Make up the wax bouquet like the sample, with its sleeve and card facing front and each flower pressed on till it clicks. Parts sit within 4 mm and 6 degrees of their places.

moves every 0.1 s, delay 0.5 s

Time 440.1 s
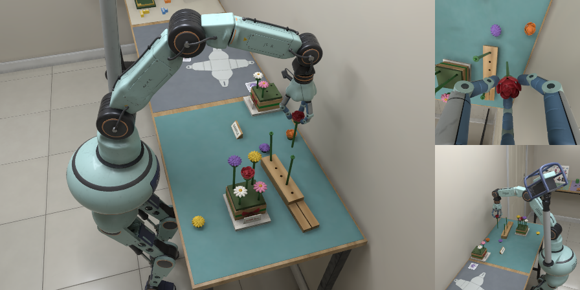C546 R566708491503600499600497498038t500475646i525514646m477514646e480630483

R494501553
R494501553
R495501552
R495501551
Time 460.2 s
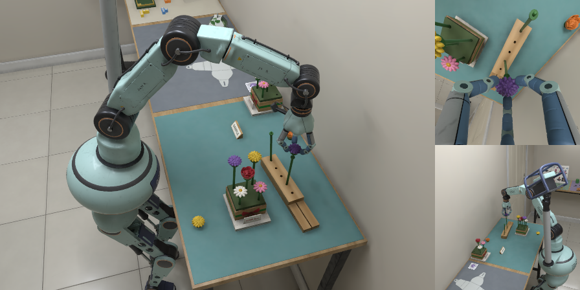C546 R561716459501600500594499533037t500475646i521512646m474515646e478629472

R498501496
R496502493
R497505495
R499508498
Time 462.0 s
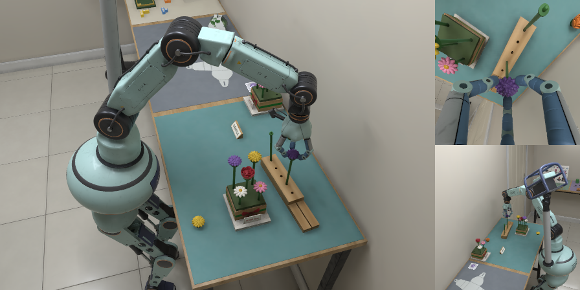C546 R560718457501600500594498533037t500475646i522511645m474515646e478629471

R500475545501502500500
R500476545500502500500
R500476547500502500500
R500477547
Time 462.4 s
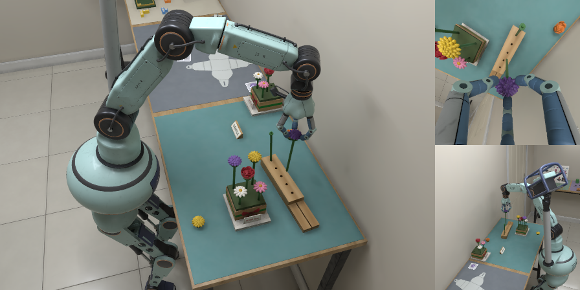C546 R560700464502600500595498532037t500475646i522511645m474515646e474625474

R499477546501502500500
R499477546
R500477546
R500478546500501501500
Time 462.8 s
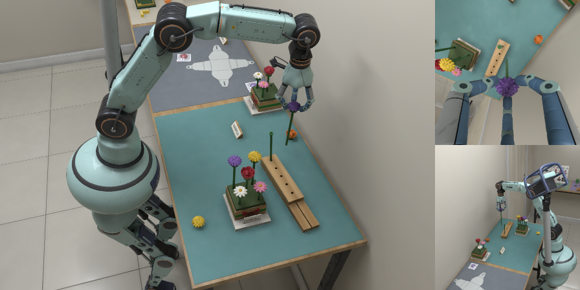C546 R560689484502600500596498529037t500475646i522511645m474515646e472624481

R500482538
R500487528501501500500
R500493514
R500498505
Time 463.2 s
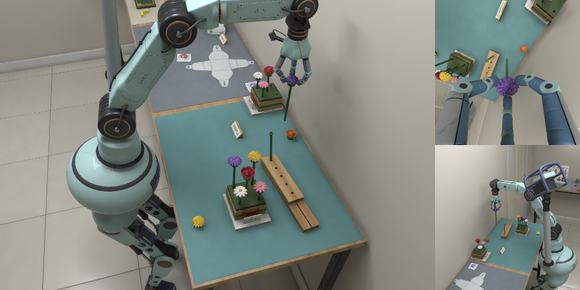C546 R560679501502600500596498527037t500475646i522511645m474515646e474625488

R500500500
hold
hold
B499503500
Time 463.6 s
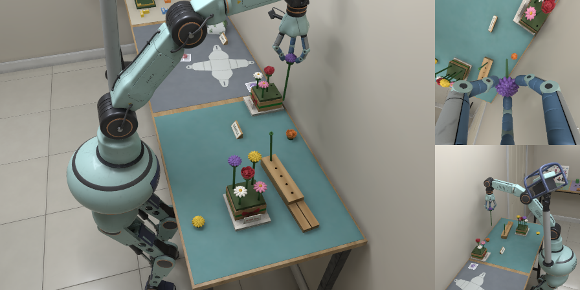C546 R560670520502600500597498525037t500475646i522511645m474515646e479631496

B498508500
B496514500
B494520500
B493525500
B492529500
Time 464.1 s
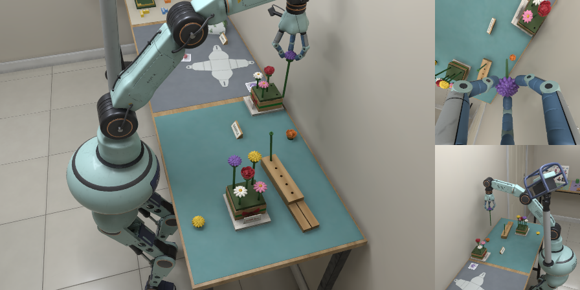C546 R560670522502600501597498525037t500475646i522511645m474515646e479631497

B491532500
B490534500
B490535501
B490536501
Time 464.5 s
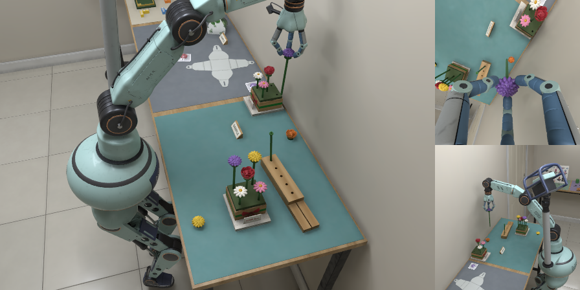C546 R559670526502600501597498525037t500475646i522511645m474515646e478631502

B490535500
B491532500
B492529500
B492526500
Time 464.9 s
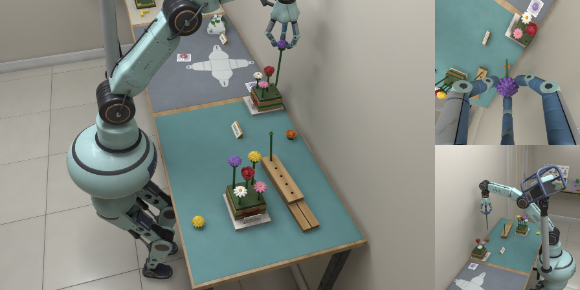C546 R555670541502600501597498525037t500475646i522511645m474515646e474631516

B494521500
B496516500
B497511500
hold
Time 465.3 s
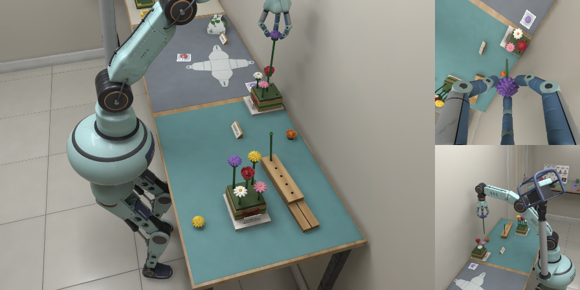C546 R550670557502600501597498525037t500475646i522511645m474515646e470631531

hold
hold
hold
hold
